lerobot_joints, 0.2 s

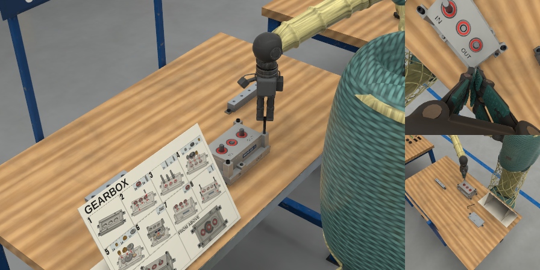R joints 106 73 58 133 82 75 -147, 516 -333 145, 0 0 -100, 44 -90 0, 4. Torso joints 809. Base. Camera -146 1079 1242, 43 -68 -60, -85 -52 -2
{"j1.pos": 106.1, "j2.pos": 73.1, "j3.pos": 57.9, "j4.pos": 132.6, "j5.pos": 82.1, "j6.pos": 74.8, "j7.pos": -147.0, "grip.pos": 3, "t1.pos": 809.2, "forward.pos": 0.0, "left.pos": 0.0, "turn_left.pos": 0.0}

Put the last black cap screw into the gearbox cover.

{"j1.pos": 105.8, "j2.pos": 73.1, "j3.pos": 57.7, "j4.pos": 132.4, "j5.pos": 81.7, "j6.pos": 74.4, "j7.pos": -147.0, "grip.pos": 0, "t1.pos": 809.2, "forward.pos": 0.0, "left.pos": 0.0, "turn_left.pos": 0.0}
